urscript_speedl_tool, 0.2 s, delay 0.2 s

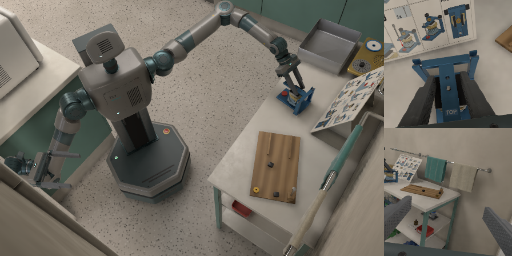R -607 1254 600, 99 8 -8, -8 -3 -100, 128. L 434 1429 1097, 45 75 -48, -73 0 -68, 44. Base. Camera 1551, -7 85 53, 100 8 0

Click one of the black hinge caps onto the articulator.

speedl(in_tool([0.000, 0.000, 0.000, 0.00, 0.00, 0.00]), a=5) # right
rq_move(0) # right
speedl(in_tool([0.060, 0.021, -0.085, 0.02, -0.01, -0.04]), a=5) # left
rq_move(167) # left
set_base([0.000, 0.000, 0.00])
